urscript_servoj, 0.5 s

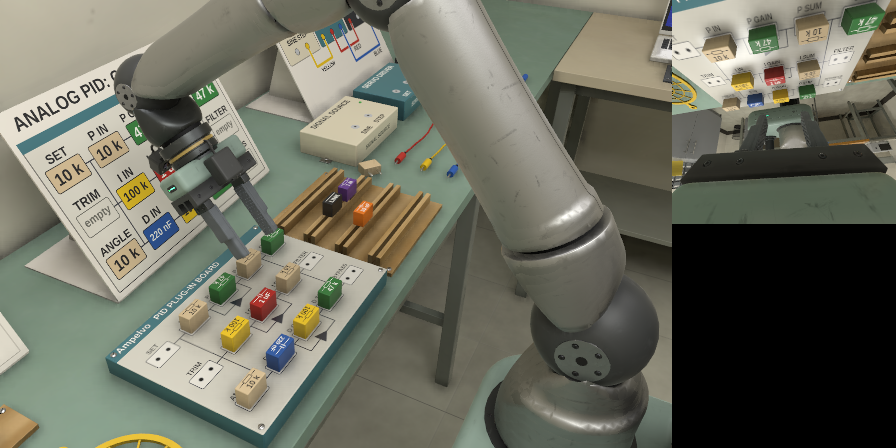R joints 0 31 0 93 0 95 5, 449 -1 116, -62 1 -78, -7 -100 4, 48. Torso joints 453. Camera 51 510 587, 39 -72 -58, -88 -48 0
servoj([0.0044, 0.5396, -0.0004, 1.6205, 0.0065, 1.6548, 0.0806])
rq_move(144)
set_torso([0.453])

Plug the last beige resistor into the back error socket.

servoj([0.1888, 0.4965, -0.1212, 1.6024, -0.0697, 1.4795, -0.0179])
